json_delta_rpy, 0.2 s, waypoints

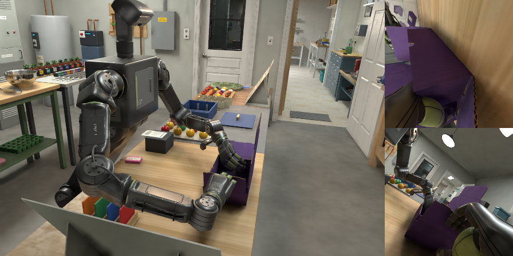R 452 -215 98, 0 71 -71, 9 70 70, 45, tips 15 18 124, 21 77 125, 4 78 126, -12 77 121, -27 79 109. L 485 110 21, 76 9 -64, -3 99 10, 0, tips 16 -40 125, 21 -53 126, 4 -51 124, -12 -50 120, -27 -49 109. Base. Camera 593 -1028 617, -26 90 -34, 96 29 3

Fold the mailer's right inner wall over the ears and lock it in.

{"right": {"position": {"x": 0.4, "y": 29.2, "z": 1.4}, "rotation": {"roll": 3.0, "pitch": 0.2, "yaw": -0.1}, "grip": 0.51, "thumb": {"thumb_x": 0.1, "thumb_y": -2.2, "thumb_z": 0.0}, "index": {"index_x": 0.0, "index_y": 1.8, "index_z": 0.0}, "middle": {"middle_x": 0.0, "middle_y": 2.0, "middle_z": -0.3}, "ring": {"ring_x": 0.0, "ring_y": 1.9, "ring_z": 0.0}, "little": {"little_x": 0.0, "little_y": 1.9, "little_z": 0.0}}, "left": {"position": {"x": -0.4, "y": 2.3, "z": -12.1}, "rotation": {"roll": 0.4, "pitch": -3.0, "yaw": -0.4}, "thumb": {"thumb_x": 4.7, "thumb_y": -35.1, "thumb_z": -18.6}, "index": {"index_x": -1.4, "index_y": 21.5, "index_z": -10.1}, "middle": {"middle_x": 0.9, "middle_y": 7.5, "middle_z": -4.3}, "ring": {"ring_x": -0.2, "ring_y": 0.7, "ring_z": 0.0}, "little": {"little_x": 0.0, "little_y": 0.2, "little_z": -0.1}}, "base": {"forward": -0.1, "left": -0.2, "turn_left": 0.0}}
